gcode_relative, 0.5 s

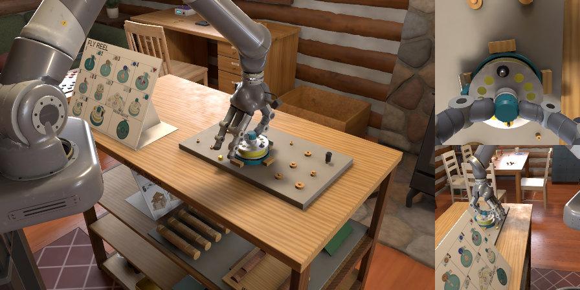R 597 146 83, 0 0 -100, -96 -28 0, 24, tips 0 -26 157, 30 101 174, 0 21 160, -30 102 173. Base. Camera 159 -704 629, 31 80 -51, 93 -38 -2

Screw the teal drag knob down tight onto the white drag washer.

G91 G1 X0.0 Y0.4 Z-0.4 A-0.2 B0.2 C-13.5 S6.8
M100 (thumb) 0.0 13.5 -8.2
M100 (index) 0.0 -7.8 4.1
M100 (middle) 0.0 -21.8 -15.8
M100 (ring) 0.0 -7.9 4.2
